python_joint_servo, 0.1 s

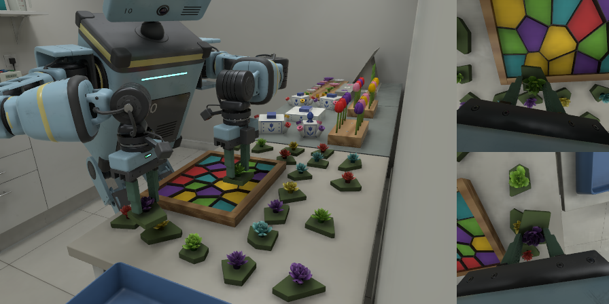R joints 114 60 -83 112 88 -93 37, 475 -299 102, 0 0 -100, 26 -97 0, 42. L joints 117 2 -87 77 -93 92 -106, 514 -55 103, -1 0 -100, 0 100 0, 42. Torso joints 364. Base. Camera 1028 -610 432, -66 67 -35, 72 69 -4
right.servo_j([1.993, 1.041, -1.456, 1.961, 1.533, -1.617, 0.651])
right.gripper.move(0.042)
left.servo_j([2.047, 0.033, -1.514, 1.339, -1.626, 1.614, -1.843])
left.gripper.move(0.042)
torso.move(0.364)
base.move(0.000, 0.000, 0.000)

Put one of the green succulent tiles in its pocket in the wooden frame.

right.servo_j([1.969, 1.212, -1.437, 2.112, 1.542, -1.610, 0.632])
right.gripper.move(0.040)
left.servo_j([2.043, -0.040, -1.518, 1.346, -1.629, 1.613, -1.754])
left.gripper.move(0.041)
